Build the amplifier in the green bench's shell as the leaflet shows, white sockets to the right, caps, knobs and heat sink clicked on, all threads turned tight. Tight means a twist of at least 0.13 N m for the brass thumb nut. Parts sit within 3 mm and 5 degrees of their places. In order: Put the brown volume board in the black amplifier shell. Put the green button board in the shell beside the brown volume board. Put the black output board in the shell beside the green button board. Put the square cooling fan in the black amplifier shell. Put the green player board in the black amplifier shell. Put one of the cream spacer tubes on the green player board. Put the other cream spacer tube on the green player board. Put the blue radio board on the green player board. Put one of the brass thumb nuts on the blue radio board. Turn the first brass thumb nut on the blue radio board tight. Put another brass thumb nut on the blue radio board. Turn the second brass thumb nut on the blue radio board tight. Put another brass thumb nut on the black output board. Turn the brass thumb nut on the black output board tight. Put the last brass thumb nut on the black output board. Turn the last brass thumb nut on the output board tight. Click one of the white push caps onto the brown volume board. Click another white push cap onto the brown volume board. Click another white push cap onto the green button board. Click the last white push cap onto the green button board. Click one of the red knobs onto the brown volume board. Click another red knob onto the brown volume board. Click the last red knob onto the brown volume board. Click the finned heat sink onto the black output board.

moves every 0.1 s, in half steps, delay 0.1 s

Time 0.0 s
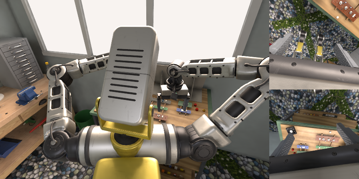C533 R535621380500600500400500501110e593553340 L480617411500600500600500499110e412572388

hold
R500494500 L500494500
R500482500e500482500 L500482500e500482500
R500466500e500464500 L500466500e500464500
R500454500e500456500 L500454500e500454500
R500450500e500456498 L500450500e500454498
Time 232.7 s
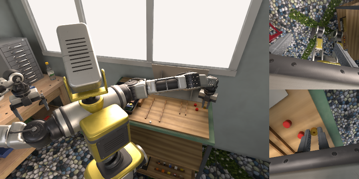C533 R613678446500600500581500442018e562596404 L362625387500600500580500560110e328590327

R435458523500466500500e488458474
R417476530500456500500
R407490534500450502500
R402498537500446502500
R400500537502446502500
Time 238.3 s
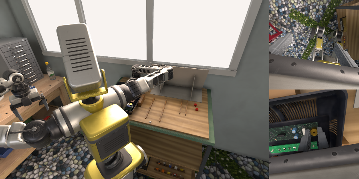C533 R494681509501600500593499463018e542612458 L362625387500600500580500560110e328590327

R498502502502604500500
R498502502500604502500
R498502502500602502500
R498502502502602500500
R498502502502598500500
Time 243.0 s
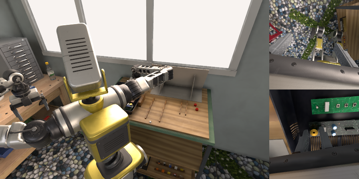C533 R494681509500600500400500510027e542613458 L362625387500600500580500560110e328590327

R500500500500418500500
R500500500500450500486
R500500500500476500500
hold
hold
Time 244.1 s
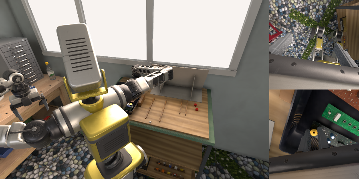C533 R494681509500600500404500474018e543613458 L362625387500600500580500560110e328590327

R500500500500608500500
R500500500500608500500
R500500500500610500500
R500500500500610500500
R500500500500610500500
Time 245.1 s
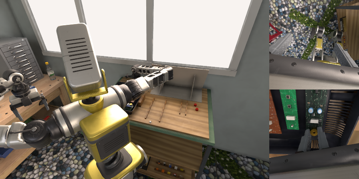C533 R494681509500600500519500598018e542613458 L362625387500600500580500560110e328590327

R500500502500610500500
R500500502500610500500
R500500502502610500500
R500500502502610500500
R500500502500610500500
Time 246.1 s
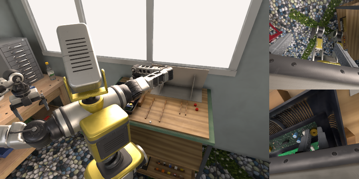C533 R494681509500600499579500438018e542613458 L362625387500600500580500560110e328590327

R500498502500610498500
R500500500500610500500
R500500500500608500500
R500498500500584500500
R500498500500550500500
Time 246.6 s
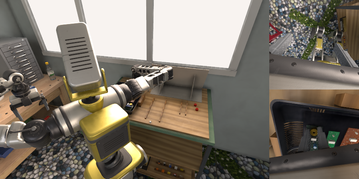C533 R494681509500600500489500401018e542613458 L362625387500600500580500560110e328590327

R500498500500522500500
R500498500500508500500
hold
hold
hold
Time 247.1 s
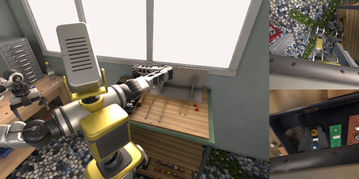C533 R494681509500600500466500406018e542613458 L362625388500600500580500560110e328590327

hold
hold
R500496500
hold
hold
R500496500500500500510
R500498500500500500509
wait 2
R500500500500496500500
R500500500500490500500
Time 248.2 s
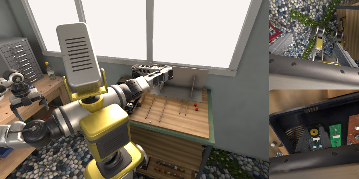C533 R494681509500600500466500406027e542613458 L362625387500600500580500560110e328590327

R500500500500470500500
R500500500500432500500
R500500500500404500500
R500500500500392500500
R500500500500390500500
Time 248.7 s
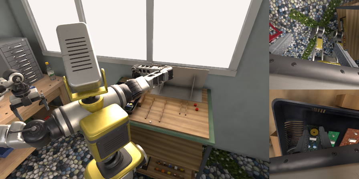C533 R494681509500600500511500401027e542613458 L362625387500600500580500560110e328590327

R500500500500390500500
R500500500500390500500
R500500500500390500500
R500500500500390500500
R500500500500390500500
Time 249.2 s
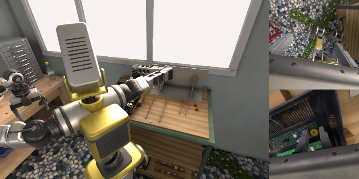C533 R494681509500600500591500458027e542613458 L362625387500600500580500560110e328590327

R500500500500390500500
R500500500500390500500
R500500498500390500500
R500500498500390500500
R500500500500390500500
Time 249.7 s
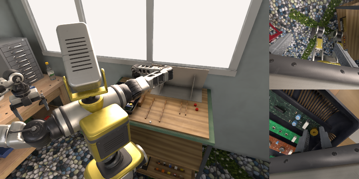C533 R494681509500600500583500556027e542613458 L362625387500600500580500560110e328590327

R500500502500392500500
R500500500500392500500
R500500500500390500500
R500500500500390500500
R500500500500390500500
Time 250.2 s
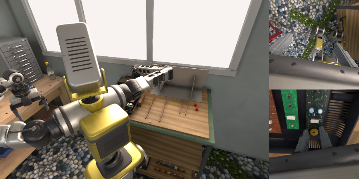C533 R494681509500600500496500600027e542613458 L362625387500600500580500560110e328590327

R500500500500390500500
R500500500498390500500
R500500500498390500500
R500500500500390500500
R500500500500390500500
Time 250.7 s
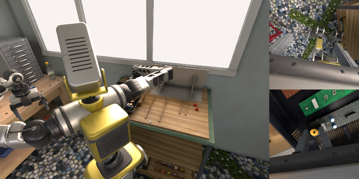C533 R494681509500600499413500549027e542613458 L362625387500600500580500560110e328590327

R500500500500390500500
R500500500500404500500
R500500500500434500500
R500500500500464500486
R500500500500486500500
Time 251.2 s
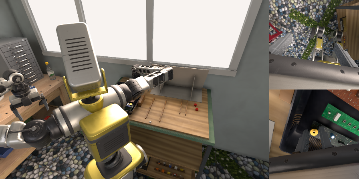C533 R494681509500600500407500463027e542613458 L362625387500600500580500560110e328590327

hold
hold
R500500500500504500500
R500500500500510500500
R500500500500530500500
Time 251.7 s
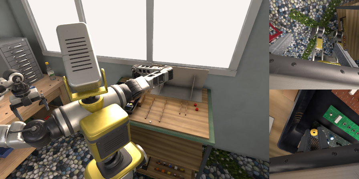C533 R494681509500600500409500459018e542613458 L362625387500600500580500560110e328590327

R500500500500568500500
R500500500500598500500
R500500500500608500500
R500500500500608500500
R500500500500610500500
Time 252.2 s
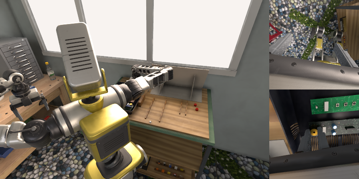C533 R494681509500600500405500532018e542613458 L362625387500600500580500560110e328590327

R500500500500610500500
R500500500500610500500
R500500500500610500500
R500500500500610500500
R500500500500610500500
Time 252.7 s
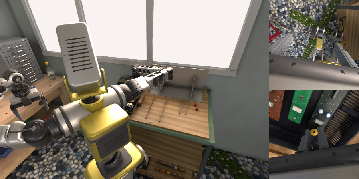C533 R494681509500600500478500598018e542613458 L362625387500600500580500560110e328590327

R500500500500610500500
R500500500500610500500
R500500500500610500500
R500500500500610500500
R500500500500610500500
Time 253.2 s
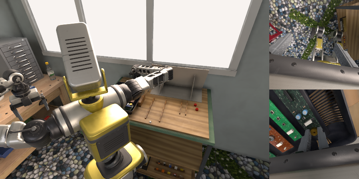C533 R494681509500600500572500569018e542613458 L362625387500600500580500560110e328590327

R500498500500610500500
R500498500500610500500
R500498500500610500500
R500498500500610500500
R500498500500610500500
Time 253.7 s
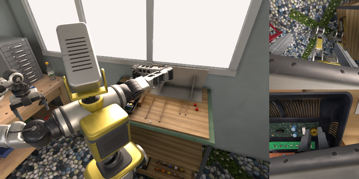C533 R494681509500600500597500475018e543613458 L362625387500600500580500560110e328590327

R500498500500610500500
R500498500500610500500
R500498500500610500500
R500498500500610500500
R500498500500610500500
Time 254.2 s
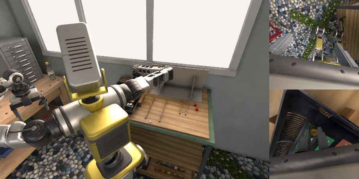C533 R494681509500600500529500404018e543613458 L362625387500600500580500560110e328590327

R500498500500596500500
R500498500500566500500
R500498500500536500500
R500498500500514500500
hold
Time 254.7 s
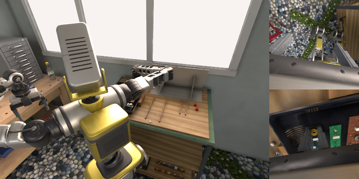C533 R494681509500600500466500406018e543613458 L362625387500600500580500560110e328590327

hold
R500498500500500500510
R500498500500500500509
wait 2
R500500500500498500500
R500500500500490500500
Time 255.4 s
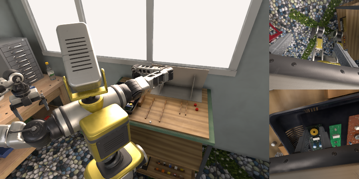C533 R494681509500600500466500406027e543613458 L362625387500600500580500560110e328590327

R500500500500470500500
R500502500500432500500
R500502500500402500500
R500500500500392500500
R500500500500390500500
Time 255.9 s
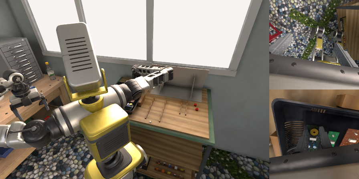C533 R494681509500600500511500401027e543613458 L362625387500600500580500560110e328590327

R500500500500390500500
R500500500500390500500
R500500500500390500500
R500500500500390500500
R500500500500390500500
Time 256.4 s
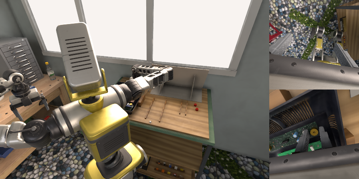C533 R494681509500600500591500458027e543613458 L362625387500600500580500560110e328590327

R500500500500390500500
R500500500500392500500
R500500500500392500500
R500500500500390500500
R500500500500390500500
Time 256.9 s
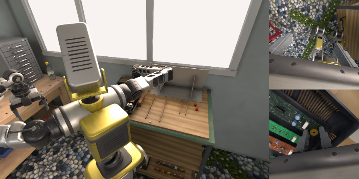C533 R494681509500600499584500555027e542614458 L362625387500600500580500560110e328590327

R500500500500390500500
R500500500500390500500
R500500500500390500500
R500500500500390500500
R500500500500390500500
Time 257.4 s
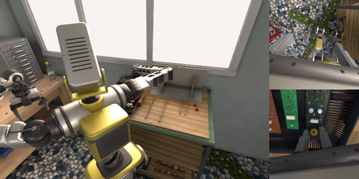C533 R494681509500600500496500600027e542614458 L362625387500600500580500560110e328590327

R500500500500390500500
R500500500500390500500
R500500500500390500500
R500500500500390500500
R500500500500390500500
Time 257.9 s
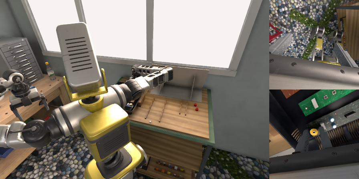C533 R494681509500600500413500549027e542614458 L362625387500600500580500560110e328590327

R500500500500390500500
R500500500500404500500
R500500500500434500500
R500500500500464500486
hold
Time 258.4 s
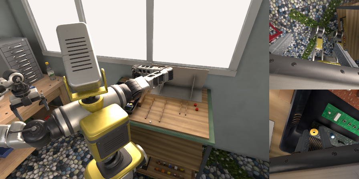C533 R494681509500600500407500463027e543613458 L362625387500600500580500560110e328590327

hold
hold
R500500500500502500500
R500500500500510500500
R500500500500530500500
R500500500500568500500
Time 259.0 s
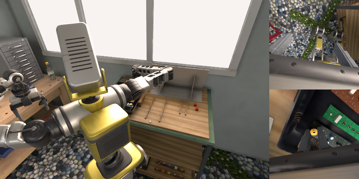C533 R494681509500600500408500461018e543613458 L362625387500600500580500560110e328590327

R500500500500598500500
R500500500500608500500
R500500500500608500500
R500500500500610500500
R500500500500610500500
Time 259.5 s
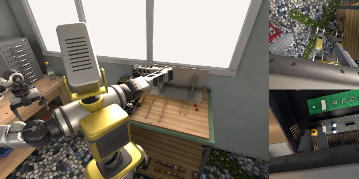C533 R494681509500600500409500541018e543614458 L362625387500600500580500560110e328590327

R500500500500610500500
R500498500500610500500
R500498500500610500500
R500498500500610500500
R500498500500610500500
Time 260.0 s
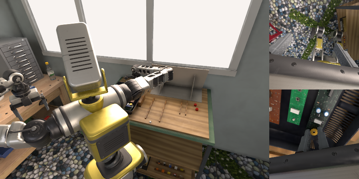C533 R494681509501600500488500599018e542614458 L362625387500600500580500560110e328590327

R500498500500610500500
R500498500500610500500
R500498500502610500500
R500498500502610500500
R500498500500610500500
